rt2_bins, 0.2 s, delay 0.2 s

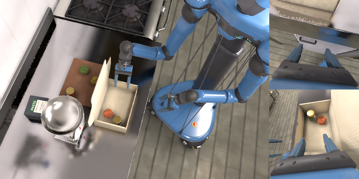R 521 -277 1000, 56 43 -70, 61 -80 0, 61. L 389 -63 861, 45 -50 -74, -80 -60 -7, 76. Base. Camera 1022 232 2469, -33 -27 -90, -71 70 5

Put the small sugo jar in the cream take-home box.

0 104 100 133 132 124 115 81 128 128 128 128 128 128 49 128 128 128
